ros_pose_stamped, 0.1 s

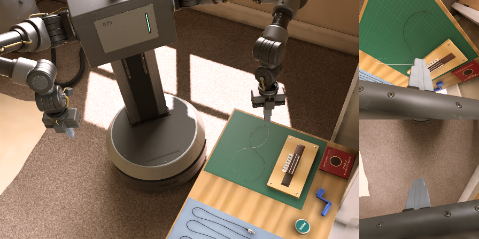R 420 -299 1035, 0 0 -100, 34 94 0, 0. L 548 375 933, 25 -7 -97, 27 96 0, 0. Camera 1334 -68 2315, -54 9 -84, 31 95 -10
right_pose: {position: {x: 0.4197, y: -0.2994, z: 1.0350}, orientation: {x: -0.174, y: -0.985, z: 0.001, w: 0.001}}
right_gripper: {position: 0.0000}
left_pose: {position: {x: 0.5476, y: 0.3752, z: 0.9332}, orientation: {x: 0.133, y: 0.983, z: -0.017, w: 0.127}}
left_gripper: {position: 0.0000}

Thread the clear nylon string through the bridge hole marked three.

right_pose: {position: {x: 0.4198, y: -0.2997, z: 1.0349}, orientation: {x: -0.174, y: -0.985, z: 0.001, w: 0.001}}
right_gripper: {position: 0.0002}
left_pose: {position: {x: 0.5469, y: 0.3809, z: 0.9291}, orientation: {x: 0.128, y: 0.983, z: -0.016, w: 0.127}}
